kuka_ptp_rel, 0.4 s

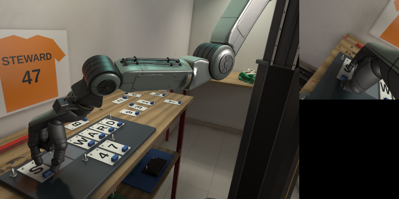R joints -11 27 66 -26 -65 66, 760 70 55, 14 15 -98, 71 -71 -1, 18, tips 20 30 149, 20 82 150, 8 52 89, -14 48 80. Torso joints 787. Base. Camera 689 551 381, -35 -88 -33, -94 35 6

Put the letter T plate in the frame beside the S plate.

PTP_REL {A1 2.88, A2 -5.52, A3 11.88, A4 1.86, A5 -4.65, A6 -5.88}
GRIP(18.3)
